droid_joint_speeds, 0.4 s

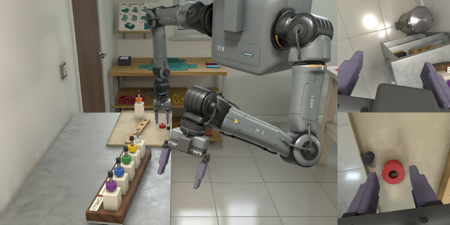R joints 26 91 -125 89 9 2 -145, -12 -628 890, 0 0 -100, 82 -58 0, 48. L joints 13 17 -24 118 40 -110 19, 490 220 1142, 33 1 -94, 50 -85 17, 94. Torso joints 638. Camera 967 874 1640, -52 -77 -36, -82 57 -1

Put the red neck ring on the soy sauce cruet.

[-0.06, -0.17, -0.03, -0.15, 0.09, 0.00, 0.10, 0.49, 0.00, 0.00, 0.00, 0.00, 0.00, 0.00, 0.00, 0.00, 0.000]
